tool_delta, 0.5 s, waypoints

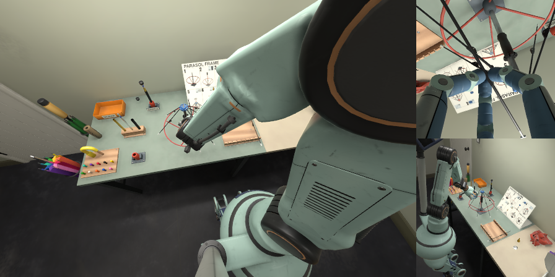R -59 524 344, -8 77 63, -66 -52 55, 2, tips 0 -8 145, 11 6 146, -6 3 145. Base. Camera 774, 0 89 46, 100 0 0

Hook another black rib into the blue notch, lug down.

R545492536492513503498t500506497i490494495m509496495 B500500500
